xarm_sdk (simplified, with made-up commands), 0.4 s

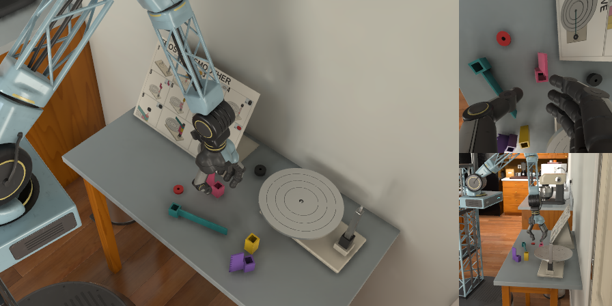R 588 -92 897, 9 0 -100, 100 -3 9, 46, tips 0 -36 176, 30 34 178, 0 34 178, -30 33 178. Base. Camera 16 -740 2026, 45 48 -76, 77 -64 6
arm.set_servo_cartesian([588.5, -92.2, 896.5, 174.9, 0.0, 88.3])
arm.set_gripper_position(258)
arm.move_thumb(0.0, -35.7, 176.1)
arm.move_index(30.3, 33.6, 178.4)
arm.move_middle(0.0, 33.8, 178.2)
arm.move_ring(-30.3, 33.3, 177.7)
base.move(0.0, 0.0, 0.0)

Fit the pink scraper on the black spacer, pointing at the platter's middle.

arm.set_servo_cartesian([604.0, -74.9, 897.3, 174.9, -0.1, 94.8])
arm.move_thumb(0.0, -35.8, 176.0)
arm.move_index(30.3, 33.5, 178.4)
arm.move_middle(0.0, 33.9, 178.3)
arm.move_ring(-30.3, 33.2, 177.7)
base.move(-0.2, 0.0, 0.0)
